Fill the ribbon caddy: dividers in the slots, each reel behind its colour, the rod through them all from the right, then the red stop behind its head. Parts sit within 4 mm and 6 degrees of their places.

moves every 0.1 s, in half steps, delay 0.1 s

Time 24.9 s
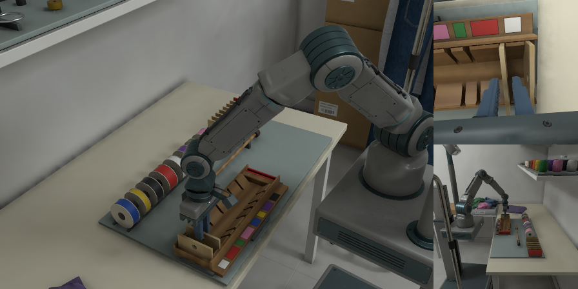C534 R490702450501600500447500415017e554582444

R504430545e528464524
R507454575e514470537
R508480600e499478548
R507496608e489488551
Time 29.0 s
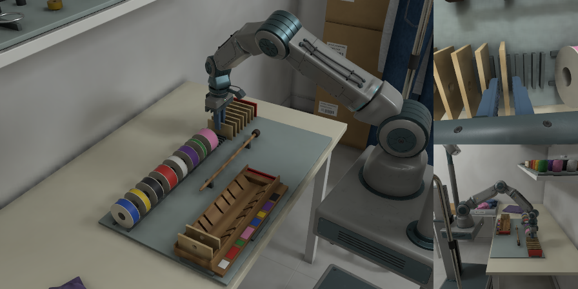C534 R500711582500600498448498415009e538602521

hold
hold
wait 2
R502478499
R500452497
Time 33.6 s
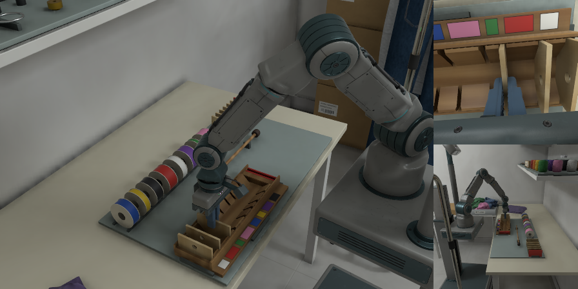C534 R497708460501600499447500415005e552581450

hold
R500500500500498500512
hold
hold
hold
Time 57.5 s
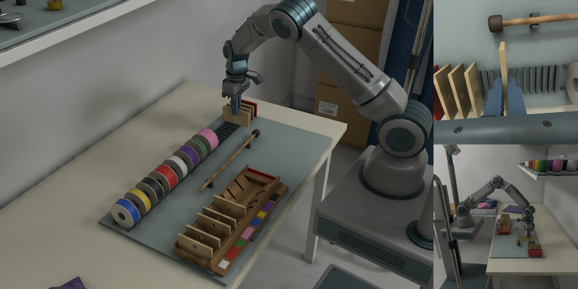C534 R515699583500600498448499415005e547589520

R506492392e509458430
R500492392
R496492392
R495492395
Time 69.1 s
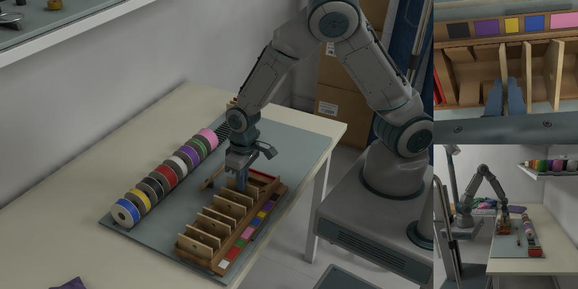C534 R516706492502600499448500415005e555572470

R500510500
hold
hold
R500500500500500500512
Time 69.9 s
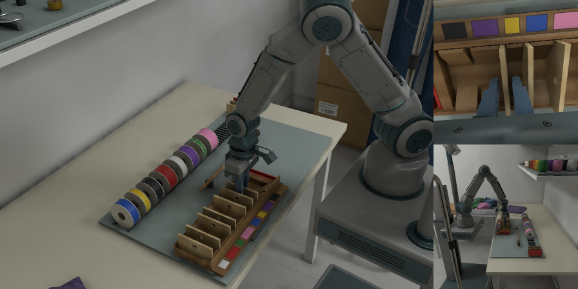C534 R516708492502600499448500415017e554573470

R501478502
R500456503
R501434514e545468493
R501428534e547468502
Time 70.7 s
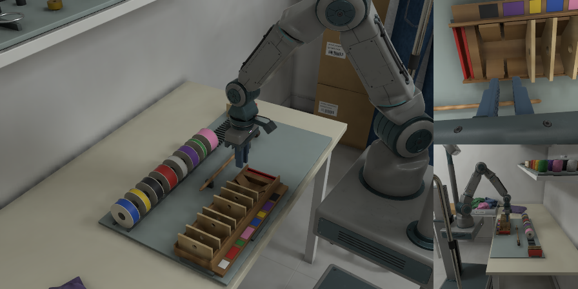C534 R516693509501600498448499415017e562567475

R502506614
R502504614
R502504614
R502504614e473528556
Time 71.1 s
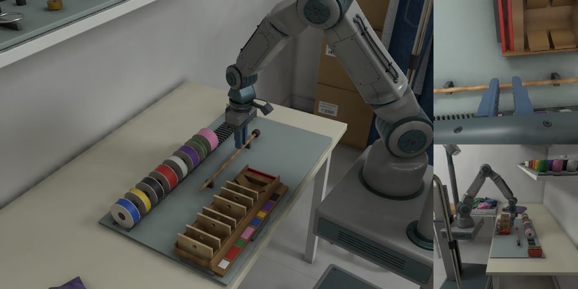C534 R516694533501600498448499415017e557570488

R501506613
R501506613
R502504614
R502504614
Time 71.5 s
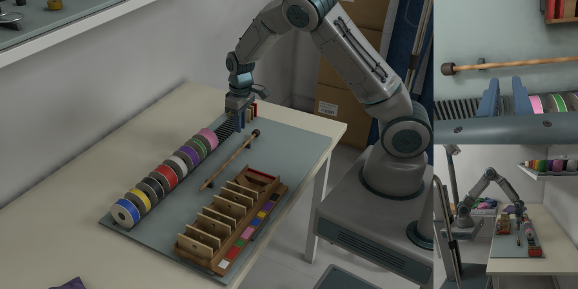C534 R517696557501600498448499415017e551577501

R501504613
R501504613
R501504613
R501506613e490556569
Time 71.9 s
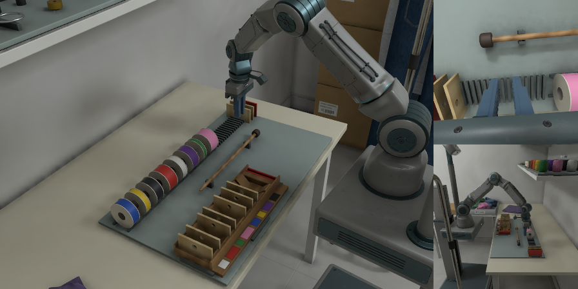C534 R517697584501600497448498415017e548588520

R500512608
R500516601
R501518583
R501518560
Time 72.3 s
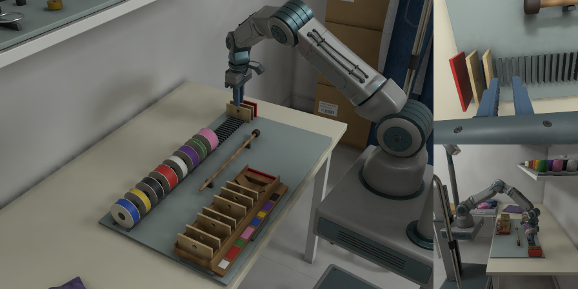C534 R517700606501600497448498415017e548601535

R499514531
R499508511
R500504500
hold
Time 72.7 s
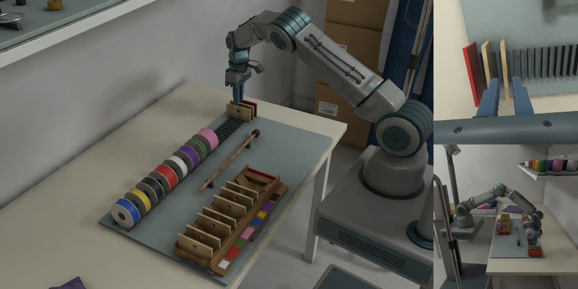C534 R517702610500600497448498415017e548605538

hold
hold
R500518500
R498536501
R498544501
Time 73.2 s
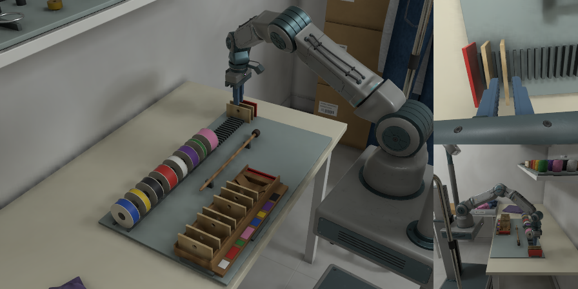C534 R517705610500600498448498415017e547607539

R500538500
R500522500
R500508500
hold
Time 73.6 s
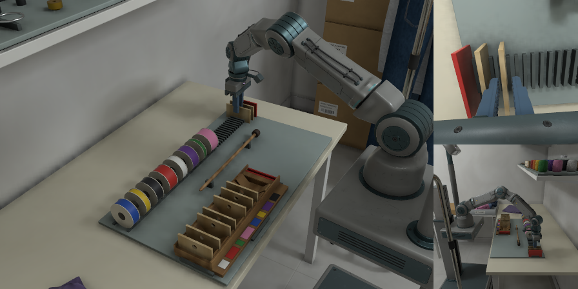C534 R516711610500600498448498415017e547610540

R502500499500500500483
hold
hold
R500500500
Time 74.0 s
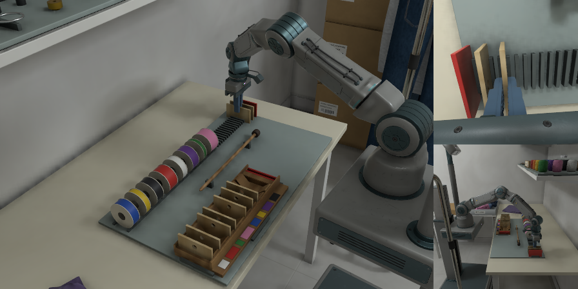C534 R517711610500600498448498415006e547610540

hold
hold
R500478500
R500458493
R502446466
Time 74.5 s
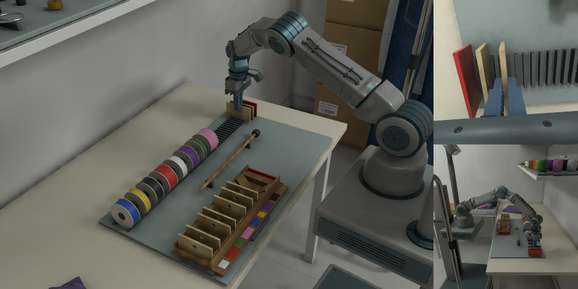C534 R517707610500600498448498415005e547607539

R504452436e497438444
R505466411
R505482395
R506490390
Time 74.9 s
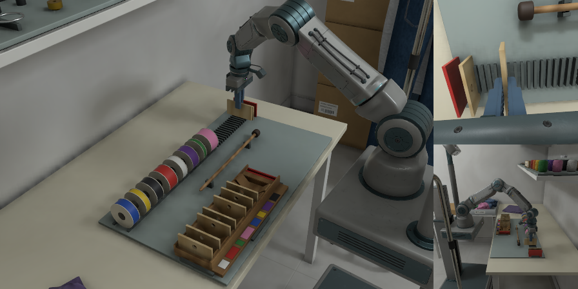C534 R517700595500600498448498415005e547597529

R507492388
R507492388
R506490390
R506490390
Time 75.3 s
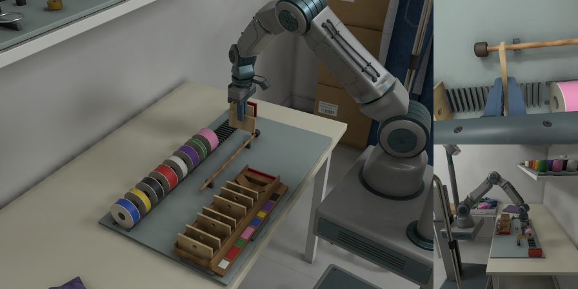C534 R519698568500600498448499415005e550581510

R505492388e514460429
R505492388
R505492388
R506492390
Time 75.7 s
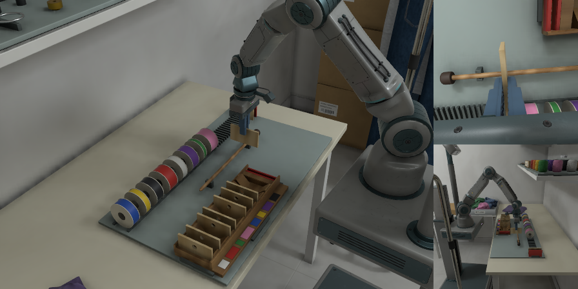C534 R520696545501600498448499415005e554573496

R506490390
R505492388
R506494390
R506500392
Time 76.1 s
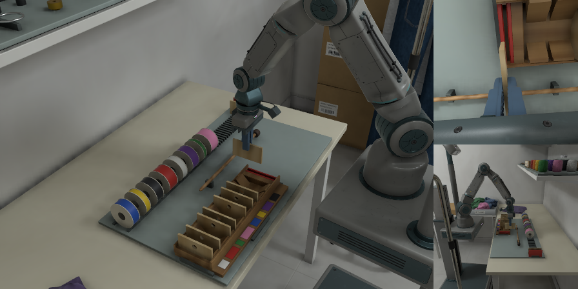C534 R521694524501600499448500415005e559568486

R504506401
R503512419
R502516440
R500514467e495506481
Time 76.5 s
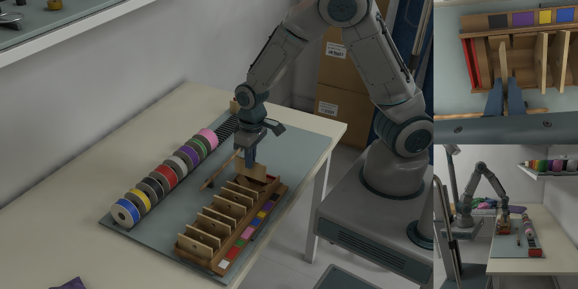C534 R522696505501600499448500415005e564565476

R500508487
R500504500
hold
hold
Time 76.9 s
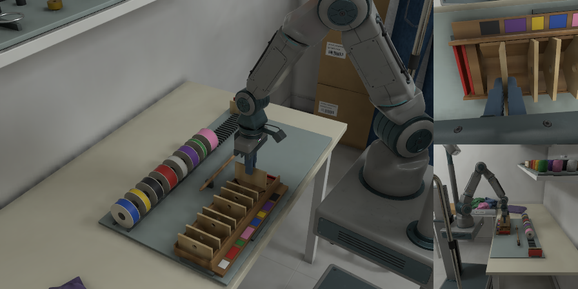C534 R522698502502600499448500415005e563566474

hold
R500508500
R498518501
R498522501
R498522501
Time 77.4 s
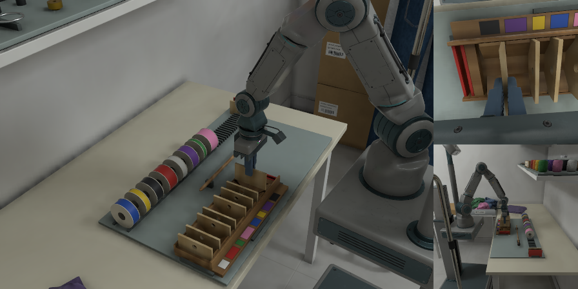C534 R522699502502600499448500415005e561567474

R500524500
R500530500
R500528500
R500520500
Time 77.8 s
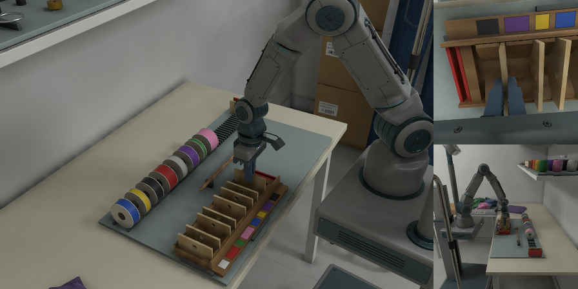C534 R522706502502600498448500415005e556571476

hold
R500502500
hold
hold
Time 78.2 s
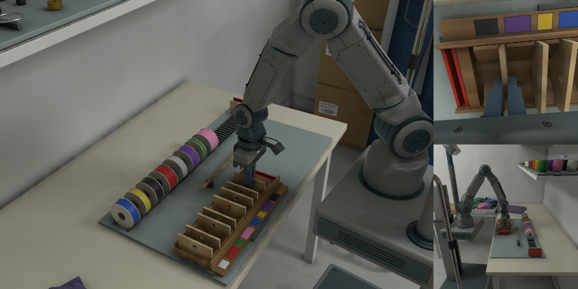C534 R522708502501600498448499415005e555571477

R502500499500500500512
hold
R500500500
hold
R500496500
R500480500
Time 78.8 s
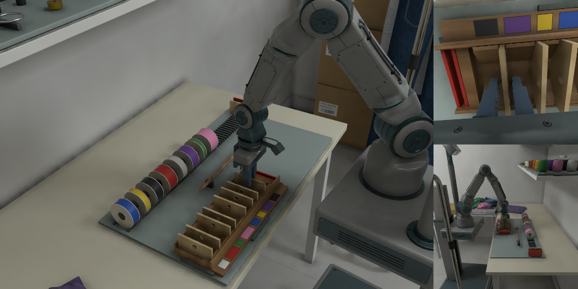C534 R522708502502600498448500415017e555571477

R501458504
R502440519
R500432540
R499452571
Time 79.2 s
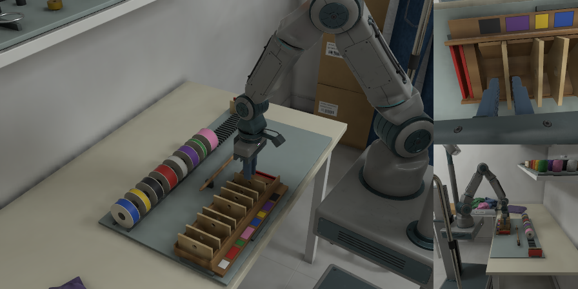C534 R522698505501600499448499415017e563566476

R499480597
R499500610e473516546
R499504610e469520549
R499504607e470522553
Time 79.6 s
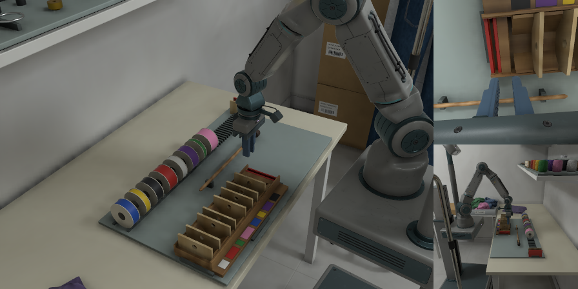C534 R522694525501600498448499415017e559568486

R499504610e474524558
R499504610e475528559
R499504610e476530561
R500504608e476532561
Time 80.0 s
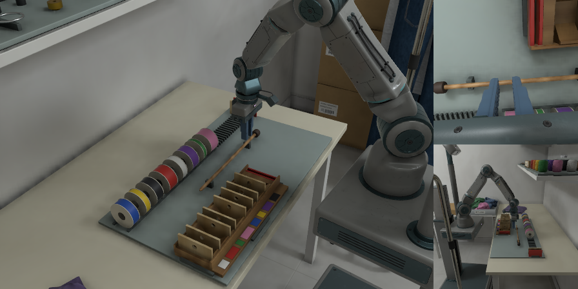C534 R521695545501600498448499415017e555572496

R500506608
R499506610
R499504610
R499504610
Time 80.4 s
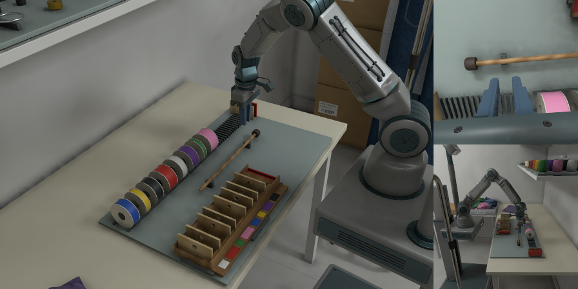C534 R521696571501600498448498415017e550582513

R499504607
R499506607
R497506608
R498510605e497566568
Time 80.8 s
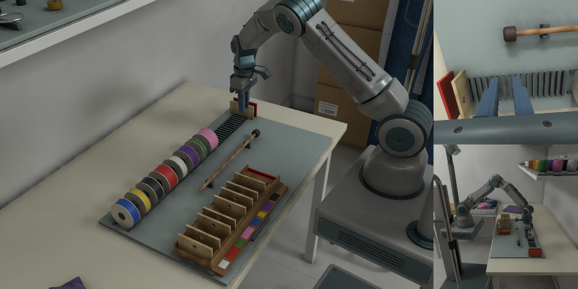C534 R520697594501600497448498415017e549593528

R498516595e499568564
R499518577e501560554
R500518556
R500514530
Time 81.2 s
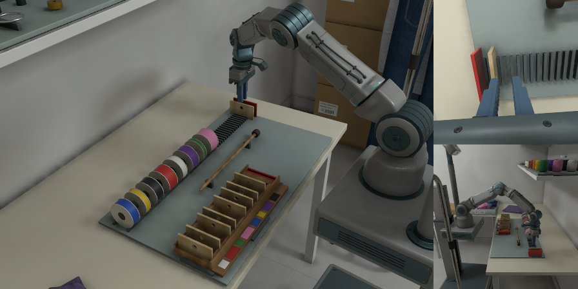C534 R520700611501600497448498415017e549604538

R499508511
hold
hold
R500520500
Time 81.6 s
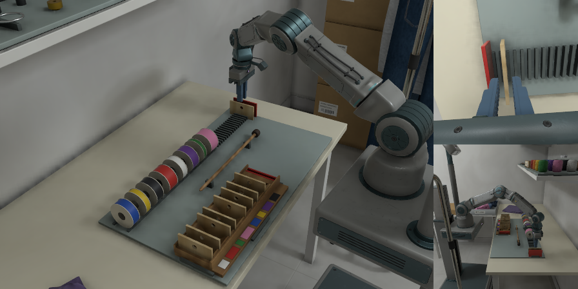C534 R520702616500600498448498415017e549608541

R500538500
R500546500
R500538500
R500522500
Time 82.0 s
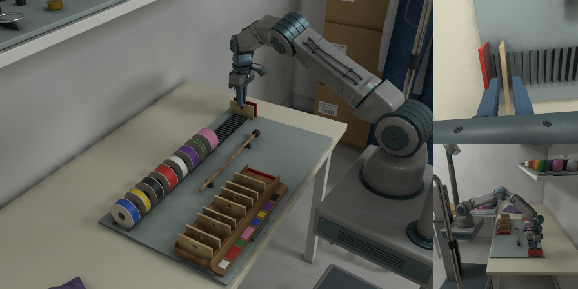C534 R520709615500600498448498415017e549612543

hold
hold
R500500497499500498483
hold
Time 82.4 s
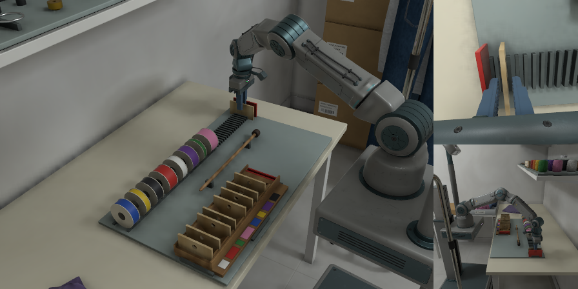C534 R520711615501600497448498415017e548613543

R500500500500500500500
hold
hold
hold
R500480500
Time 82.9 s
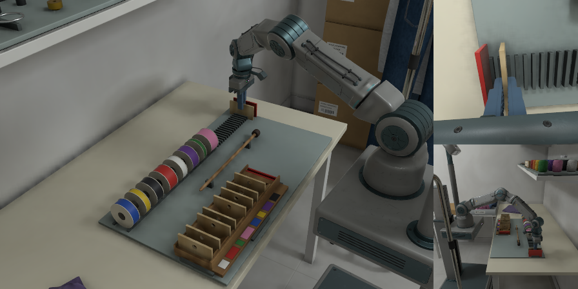C534 R520711615501600497448498415005e548613543

R500458493
R503446468
R505452441
R507466417
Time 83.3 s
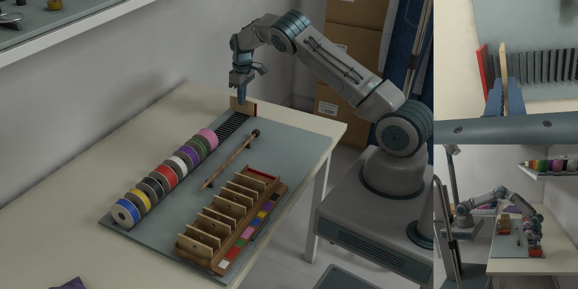C534 R520704613500600497448498415005e549607540

R509482400
R510490391e497436424
R509490390
R507490391
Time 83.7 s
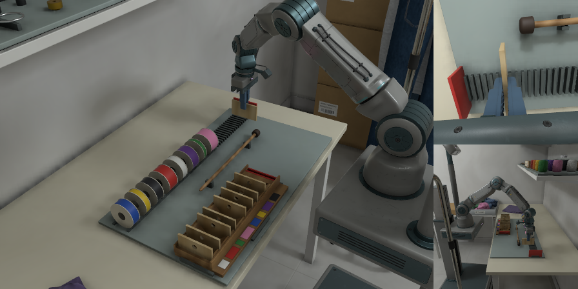C534 R522699590501600498448498415005e549588522

R507492391
R508492393
R508490393
R507490391500500500500
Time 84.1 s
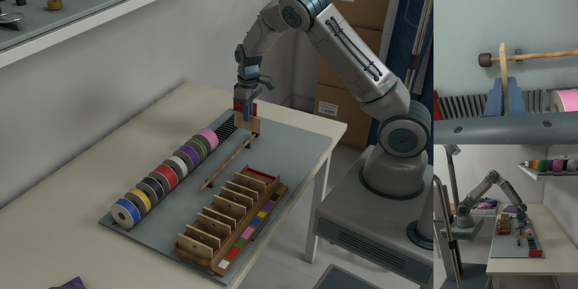C534 R524697567501600498448499415005e553577507

R507492391
R507492391
R508492393e526470435
R507492391e527472436
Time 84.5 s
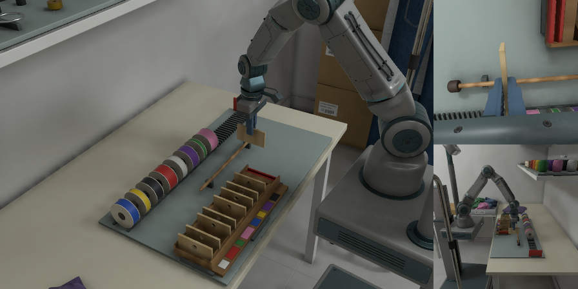C534 R525695547501600499448499415005e557571497

R506494392e531474441
R506500397e527480449
R507506404e521486456
R506512422e512492466
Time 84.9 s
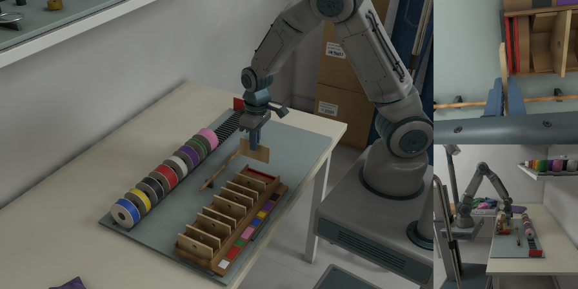C534 R527694521501600499448500415005e564565482

R505516444e503498478
R500512470498500501500e497502490
R500508490
R500504500
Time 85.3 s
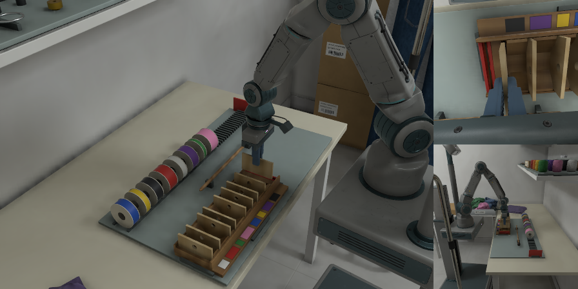C534 R528697511501600499448499415005e564565479

hold
R500500500
hold
R500502500
R500510500
R498518501
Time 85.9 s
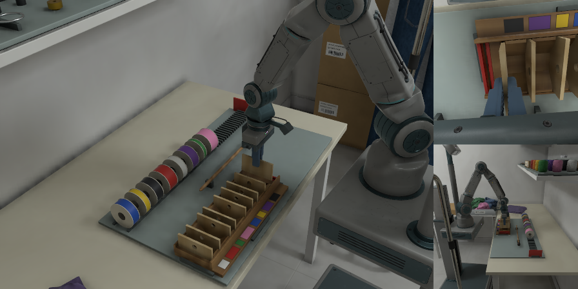C534 R528698511501600498448499415005e563566479

R498520501
R500520500
R501526502
R500530500
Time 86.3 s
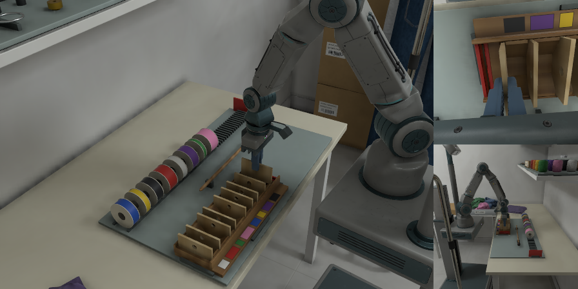C534 R528702511501600498448499415005e560567480

R498526501
R500520500
R500510500
hold
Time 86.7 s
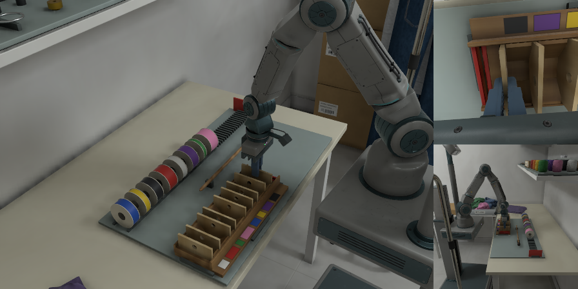C534 R528707511501600498448499415005e556570483

hold
R500502500500500500512
hold
R500500500
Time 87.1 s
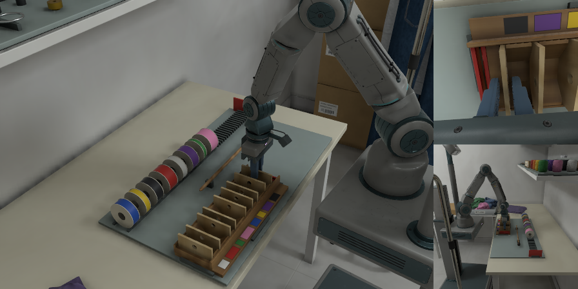C534 R528708511501600498448499415017e556571483

hold
R500488500
R500468500
R486452511500500500512
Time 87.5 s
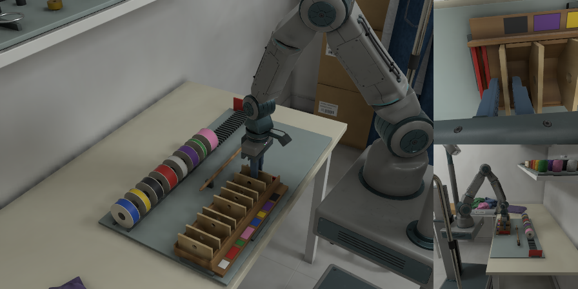C534 R527705511501600498448499415017e558569482

R464446528
R440456546
R425472560
R417482566
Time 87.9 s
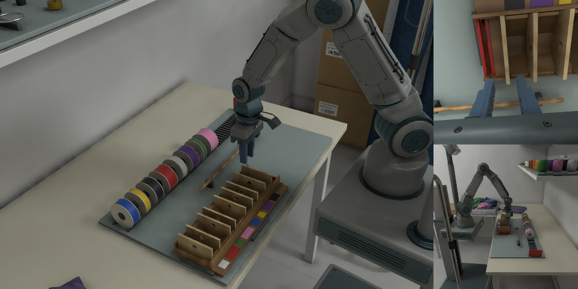C534 R516696520501600498448499415029e557569482

R414486569e449540519
R413486567501500502500
R413488567
R414492566
